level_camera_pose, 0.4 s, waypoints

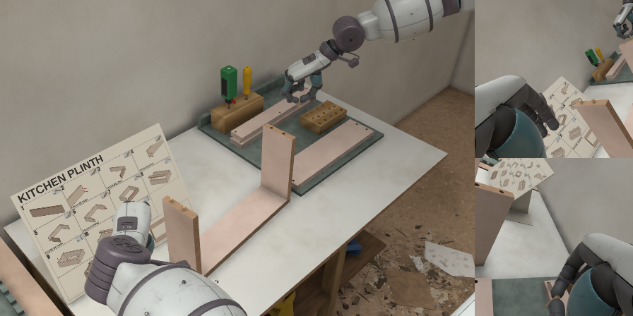R 189 873 1336, -7 100 2, -99 -7 -10, 0, tips 24 45 132, 27 68 135, 9 55 79. L -187 779 682, -6 92 39, 15 39 -91, 50, tips 21 -23 153, 30 -94 154, 6 -93 155. Base. Camera 1078, 0 63 77, 100 0 0
R547718584493600502401493490000t500500500i500500500m500500500 L453695421494592539515539409050t500500500i500500500m500500500 B500500500

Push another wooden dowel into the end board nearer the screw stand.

R532704555493600502401493491000t501506498i501496498 L453694421493592539515539409050
